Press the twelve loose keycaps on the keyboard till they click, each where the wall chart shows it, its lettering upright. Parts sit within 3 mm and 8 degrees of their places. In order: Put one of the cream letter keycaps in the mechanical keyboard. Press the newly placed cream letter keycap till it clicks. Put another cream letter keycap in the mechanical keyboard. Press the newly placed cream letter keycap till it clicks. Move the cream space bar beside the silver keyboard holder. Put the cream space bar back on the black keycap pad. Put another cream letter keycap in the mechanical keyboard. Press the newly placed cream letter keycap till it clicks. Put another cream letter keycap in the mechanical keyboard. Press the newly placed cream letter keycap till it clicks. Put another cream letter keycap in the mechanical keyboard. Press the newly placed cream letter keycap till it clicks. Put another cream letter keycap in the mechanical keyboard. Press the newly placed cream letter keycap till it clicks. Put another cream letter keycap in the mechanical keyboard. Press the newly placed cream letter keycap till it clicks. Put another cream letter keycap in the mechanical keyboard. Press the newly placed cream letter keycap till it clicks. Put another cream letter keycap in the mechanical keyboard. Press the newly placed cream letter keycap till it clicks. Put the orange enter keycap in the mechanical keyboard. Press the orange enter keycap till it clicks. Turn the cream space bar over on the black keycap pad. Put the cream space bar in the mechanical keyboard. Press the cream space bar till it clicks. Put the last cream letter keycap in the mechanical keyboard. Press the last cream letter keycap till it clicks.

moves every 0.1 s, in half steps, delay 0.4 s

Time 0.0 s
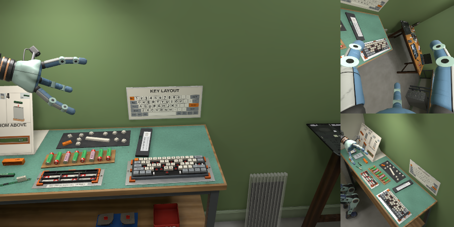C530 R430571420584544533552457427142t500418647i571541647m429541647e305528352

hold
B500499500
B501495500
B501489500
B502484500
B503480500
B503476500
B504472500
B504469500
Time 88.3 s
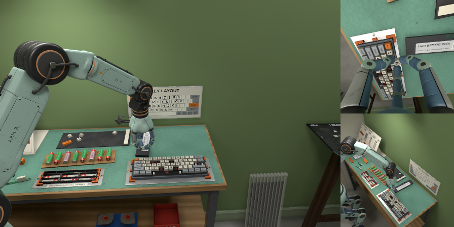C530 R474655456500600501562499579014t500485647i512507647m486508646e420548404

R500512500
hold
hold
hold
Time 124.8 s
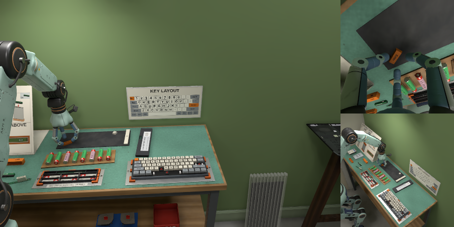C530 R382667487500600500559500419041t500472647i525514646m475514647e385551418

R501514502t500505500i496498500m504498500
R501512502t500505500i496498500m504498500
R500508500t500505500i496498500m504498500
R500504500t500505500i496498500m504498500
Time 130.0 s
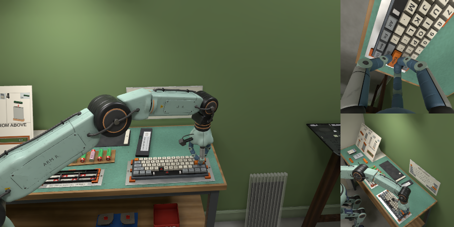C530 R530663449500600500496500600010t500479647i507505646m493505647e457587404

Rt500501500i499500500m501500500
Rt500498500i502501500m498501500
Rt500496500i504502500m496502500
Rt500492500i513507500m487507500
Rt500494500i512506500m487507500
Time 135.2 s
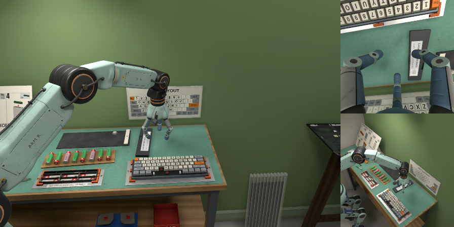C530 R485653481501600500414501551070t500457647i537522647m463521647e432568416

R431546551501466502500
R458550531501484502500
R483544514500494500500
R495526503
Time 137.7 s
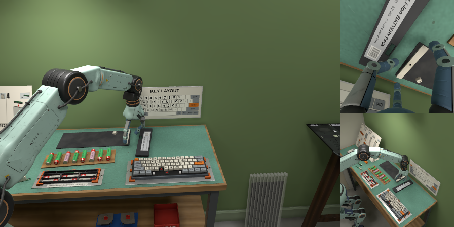C530 R459666501500600500400500494094t500495644i569540647m430541647e420575428

R500510500500502500500
R500510500
R500508500
hold
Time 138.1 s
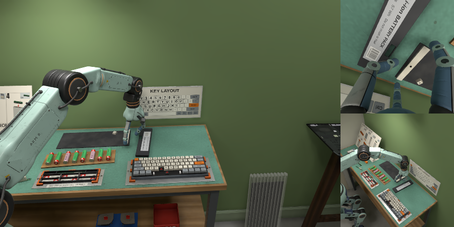C530 R459668501500600500400500494095t500495644i569540647m429541647e421576429

R500502500
hold
hold
Ri498499500
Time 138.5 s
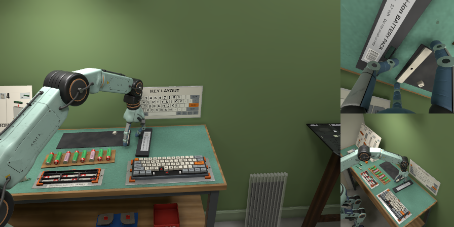C530 R459670501500600500400500495097t500495644i571541646m429541647e421577429

Ri501501499m499501499
Ri501500499
Ri500500499
Rm499501499
Ri499499500
Ri498499500
Ri498498501
Ri497498501m501500500
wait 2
Ri498499500m501499500
hold
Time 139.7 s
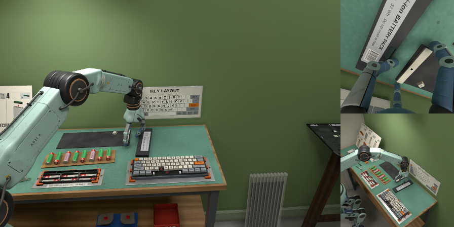C530 R459670501500600500400500495095t500495644i567539646m428542645e421577429

Rm501499500
Ri498499500m502499500
hold
Rm502499500
Rm502499501
Rm503498501
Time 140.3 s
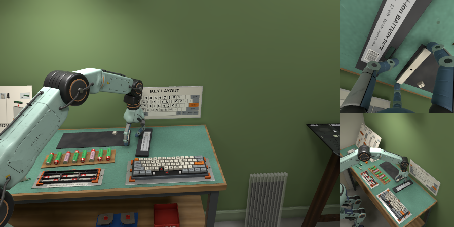C530 R459670501500600500400500495092t500495645i565537646m429541645e421577429

hold
Ri499500500m503498501
Ri498499501m504498501
Ri497499501
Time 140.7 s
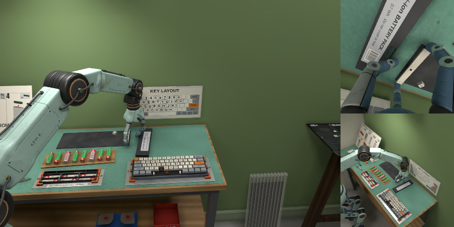C530 R459670501500600500400500495089t500495645i564537646m431540646e421577429

Ri496499501m505499501
Ri495499501
Ri495500501m505500501
hold
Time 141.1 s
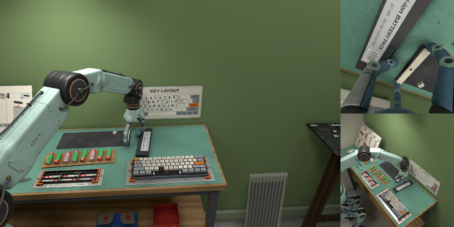C530 R459670501500600500400500495088t500495645i564537646m433538646e421577429

hold
R500498500i498499500m503499500
R500496500m503499501
R500492500501500497500i497499501m504498501
R499486498503500493500i495499501m506498501
R496486501503500486500m506498502
R494486499501500480500i494500501m507499501
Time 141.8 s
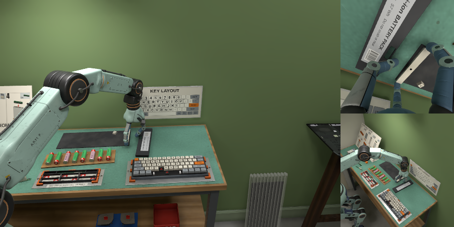C530 R459670501500600500400500495087t500495645i564537646m434538646e421577429

R493488500499500474500
R492490498500500468500
R490490499501500466500
R490490499501500466500
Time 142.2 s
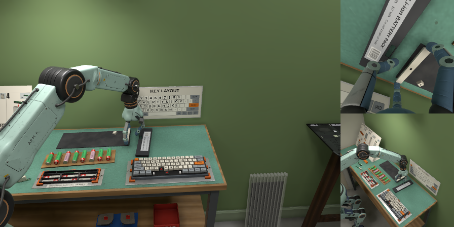C530 R459667501508600501400508495087t500495645i564536646m435537646e419574428

R490490499500500464500
R488490501501500466500
R487492499503500464500
R487494499501500463500
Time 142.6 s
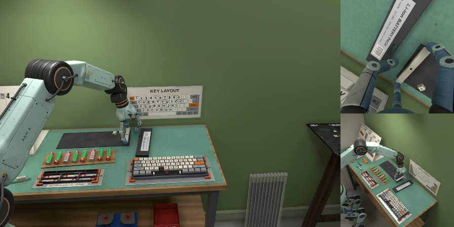C530 R458665501531595502405531495086t500495645i565537646m435537646e411567427

R486494500500500464500
R486494500501500466500
R487496499503498464500
R487498499503500464500
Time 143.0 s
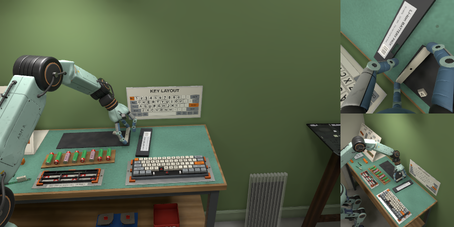C530 R456662500555583503417555496086t500495645i565537646m435537646e404564427

R487498499500500464500
R486500500500500464500
R486502500501500466500
R488502501502500467500
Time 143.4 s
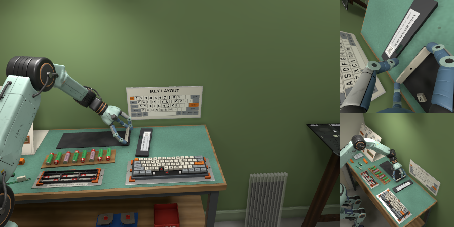C530 R453661500575566504434575497086t500495645i565537646m435537646e397566429

R490504499503500472500
R490504499502500477500
R493504500500500483500
R497504499499500488500
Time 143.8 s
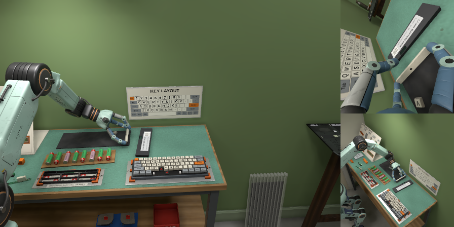C530 R450660500589545505456590497086t500495645i565537646m435537646e392572434

R499504498
R500502500501500497500
R500500500
hold
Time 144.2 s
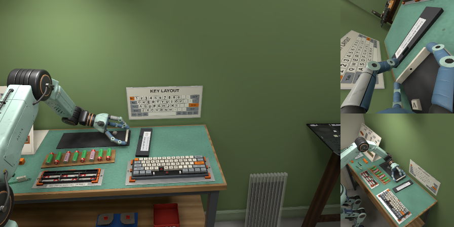C530 R449661500595530505470595499086t500495645i565537646m435537646e389578437

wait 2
R500502500
R500504500
R500504500
hold
R500502500
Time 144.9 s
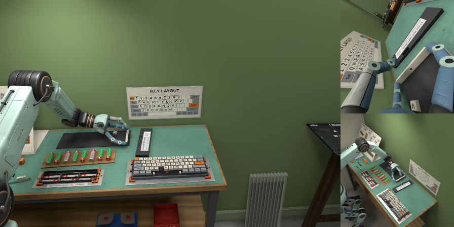C530 R449661500596528505472596499086t500495645i565537646m435537646e389580438

R500504500
hold
R500504500
hold
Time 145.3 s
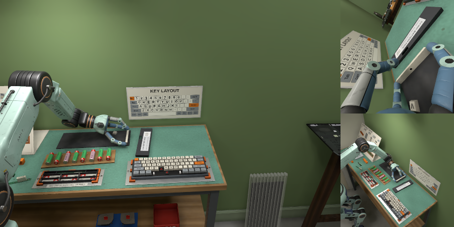C530 R449662500596528505472596499086t500495645i565537646m435537646e389580438

R500500500
hold
hold
hold
